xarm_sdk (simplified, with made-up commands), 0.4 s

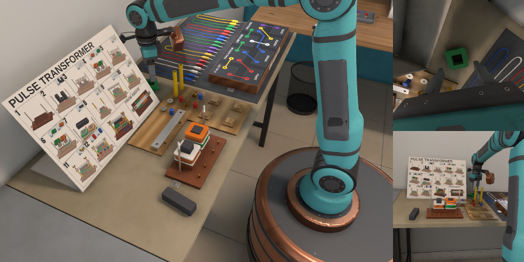R 669 -350 55, 0 0 -100, 20 -98 0, 69. Camera 575 638 726, -5 -71 -70, -100 8 0
arm.set_servo_cartesian([669.1, -350.3, 55.0, -179.9, 0.3, 11.4])
arm.set_gripper_position(535)

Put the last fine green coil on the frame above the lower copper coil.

arm.set_servo_cartesian([669.0, -349.7, 37.8, -180.0, 0.2, 11.5])
